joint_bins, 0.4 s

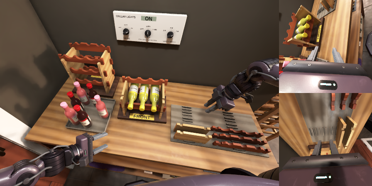R joints 87 88 -102 96 -65 16 29, 414 -437 166, 12 32 -94, -94 34 0, 27. L joints 66 72 -122 123 8 -2 -9, 373 96 124, 41 -73 -54, -68 16 -72, 47. Torso joints 818. Base. Head -12 50. Camera 130 -17 724, 63 -13 -77, -21 -98 0

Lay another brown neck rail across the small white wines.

110 154 121 108 139 143 84 62 128 128 128 128 128 128 128 110 128 128 128 128 128 128
